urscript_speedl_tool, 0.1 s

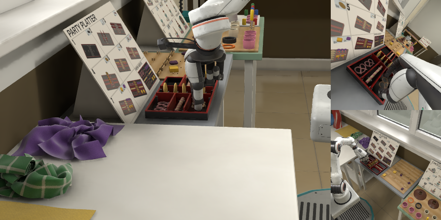R 68 499 1382, 1 100 6, -4 -6 100, 24, tips 21 36 176, 21 99 178, 9 63 94, -14 59 84, -30 58 76. Base. Camera 1266, -1 35 94, 100 4 0

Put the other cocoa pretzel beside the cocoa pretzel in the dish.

speedl(in_tool([0.000, 0.000, 0.000, 0.00, 0.00, 0.00]), a=5)
rq_move(239)
set_thumb([0.000, 0.000, 0.000])
set_index([0.000, 0.000, 0.000])
set_middle([0.000, 0.000, 0.000])
set_ring([0.000, 0.000, 0.000])
set_little([0.000, 0.000, 0.000])
set_base([0.000, 0.000, 0.00])
